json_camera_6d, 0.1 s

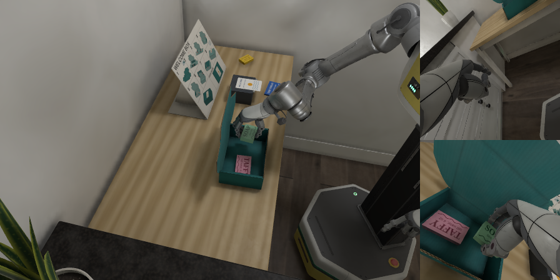R 148 -22 1239, 0 66 75, -98 -15 12, 46, tips 13 19 134, 25 83 135, 6 81 135, -11 78 131. L 649 303 1072, -9 68 73, 98 -8 19, 0, tips 27 -85 102, 31 -119 131, 5 -44 69, -11 -40 63. Base. Camera 1806, 0 -66 -75
{"right": {"position": [0.148, -0.022, 1.239], "rotation": [-0.188, 0.740, -0.646, -0.982, -0.145, 0.120], "gripper": 0.046, "thumb": [0.013, 0.019, 0.134], "index": [0.025, 0.083, 0.135], "middle": [0.006, 0.081, 0.135], "ring": [-0.011, 0.078, 0.131]}, "left": {"position": [0.649, 0.303, 1.072], "rotation": [-0.184, -0.732, 0.657, 0.979, -0.077, 0.188], "gripper": 0.000, "thumb": [0.027, -0.085, 0.102], "index": [0.031, -0.119, 0.131], "middle": [0.005, -0.044, 0.069], "ring": [-0.011, -0.040, 0.063]}, "base": [0.000, 0.000, 0.000]}

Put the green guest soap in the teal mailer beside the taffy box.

{"right": {"position": [0.147, -0.020, 1.241], "rotation": [-0.188, 0.739, -0.647, -0.982, -0.144, 0.121], "gripper": 0.032, "thumb": [0.015, 0.034, 0.132], "index": [0.025, 0.076, 0.134], "middle": [0.007, 0.076, 0.134], "ring": [-0.011, 0.076, 0.130]}, "left": {"position": [0.648, 0.304, 1.072], "rotation": [-0.184, -0.732, 0.656, 0.979, -0.077, 0.188], "gripper": 0.000, "thumb": [0.028, -0.086, 0.101], "index": [0.031, -0.118, 0.131], "middle": [0.006, -0.044, 0.070], "ring": [-0.011, -0.040, 0.063]}, "base": [0.000, 0.000, 0.000]}
